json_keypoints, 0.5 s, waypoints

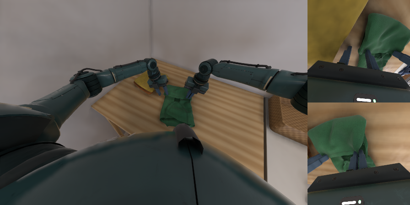R 544 -86 809, 2 14 -99, -9 -99 -15, 5. L 554 70 784, -3 -42 -91, -7 -90 42, 42. Base. Head 14 53. Camera 101 18 1277, 59 15 -79, 25 -97 0
{"right": {"points": [541.9, -103.3, 927.5, 545.0, -73.8, 810.6, 542.7, -98.1, 807.0]}, "left": {"points": [557.6, 120.4, 893.1, 552.0, 41.9, 797.5, 556.3, 97.8, 771.3]}, "base": [0.0, 0.0, 0.000], "head": [0.248, 0.919]}

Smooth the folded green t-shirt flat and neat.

{"right": {"points": [542.2, -103.3, 927.4, 545.2, -73.1, 810.6, 542.8, -98.8, 806.8]}, "left": {"points": [557.0, 114.4, 894.0, 551.6, 43.9, 794.7, 554.5, 82.8, 776.3]}, "base": [0.1, 0.1, 0.000]}
